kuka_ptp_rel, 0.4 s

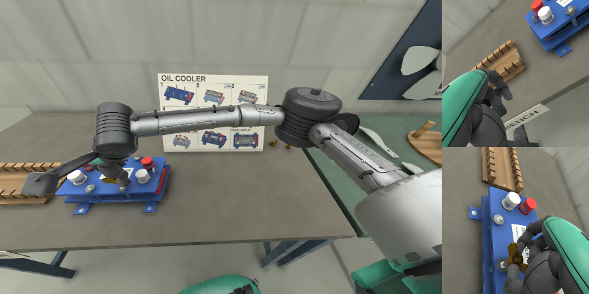R joints 95 11 -88 103 61 -66 50, 417 167 963, 0 0 -100, 68 74 0, 6, tips 17 31 107, 19 60 108, 7 45 63, -10 42 56, -22 42 51. L joints -22 38 65 131 76 -96 -15, 301 464 979, 0 0 -100, -99 17 0, 27, tips 16 -18 107, 16 -76 108, 7 -43 74, -10 -40 66, -22 -39 60. Torso joints 241. Base. Head -15 36. Camera 140 -22 1298, 70 -21 -68, -26 -97 3

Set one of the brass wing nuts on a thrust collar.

R: PTP_REL {A1 -1.24, A2 -0.08, A3 -1.04, A4 -0.14, A5 -1.68, A6 0.86, A7 0.46}
R: GRIP(0.0)
L: PTP_REL {A1 0.00, A2 -0.01, A3 0.00, A4 -0.05, A5 0.00, A6 0.00, A7 -0.05}
L: GRIP(27.6)
